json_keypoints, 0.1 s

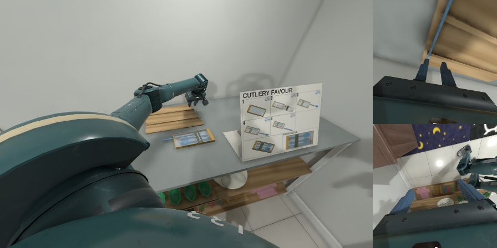R 286 -481 166, 8 15 -98, -87 49 1, 107. L 614 532 62, 19 41 -89, -91 41 -1, 30. Base. Head 45 40. Camera 89 60 485, 54 54 -64, 71 -71 0
{"right": {"points": [276.1, -499.1, 283.9, 341.3, -511.6, 165.4, 230.0, -449.4, 166.1]}, "left": {"points": [591.2, 482.3, 168.9, 591.7, 542.0, 61.9, 636.9, 521.7, 62.3]}, "base": [0.0, 0.0, 0.000], "head": [0.786, 0.698]}

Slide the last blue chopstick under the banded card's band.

{"right": {"points": [275.9, -499.4, 283.8, 341.1, -511.9, 165.3, 229.8, -449.7, 166.0]}, "left": {"points": [601.0, 484.1, 162.0, 611.4, 549.8, 59.1, 654.4, 525.2, 59.7]}, "base": [-0.1, 0.0, 0.000]}
